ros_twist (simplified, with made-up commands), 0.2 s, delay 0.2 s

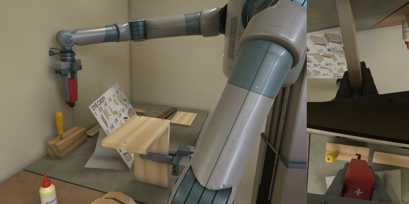R 773 -197 243, 1 -2 -100, -27 -96 1, 42. L 405 62 119, 96 -27 -2, 27 96 0, 15. Base. Camera 318 790 538, 7 -95 -30, -100 -8 0

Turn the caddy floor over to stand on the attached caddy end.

right_twist: {linear: {x: 0.001, y: -0.002, z: -0.004}, angular: {x: 0.00, y: 0.00, z: 0.00}}
right_gripper: {position: 0.032}
left_twist: {linear: {x: 0.000, y: 0.000, z: 0.000}, angular: {x: 0.00, y: 0.00, z: 0.00}}
left_gripper: {position: 0.000}
cmd_vel: {linear: {x: 0.000, y: 0.000}, angular: {z: 0.00}}
